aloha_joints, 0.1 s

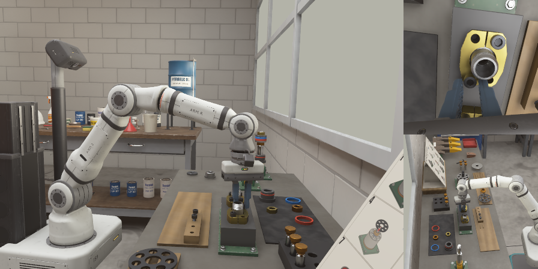R joints 9 30 75 0 75 63, 653 -96 92, 1 0 -100, -95 -30 -1, 20. Torso joints 277. Base. Camera 679 -957 397, -16 98 -13, 99 17 2
[0.162, 0.521, 1.314, 0.004, 1.302, 1.104, 0.19, 0.277, 0.000, 0.000, 0.000]

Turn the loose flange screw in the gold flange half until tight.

[0.164, 0.517, 1.319, 0.004, 1.301, 0.889, 0.19, 0.277, 0.000, 0.000, 0.000]
